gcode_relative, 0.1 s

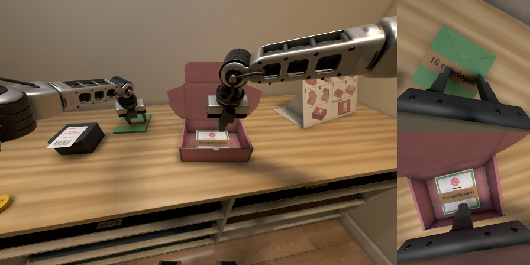R 483 -79 123, 26 0 -96, 0 -100 0, 0. L 662 303 27, 35 13 -93, 36 -93 0, 60. Base. Head 0 40. Camera 124 0 402, 76 0 -64, 0 -100 0

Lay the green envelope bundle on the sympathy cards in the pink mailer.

T2 G91 G1 X-19.2 Y-9.2 Z-0.2 A-0.8 B1.6 C-0.7 S60.0
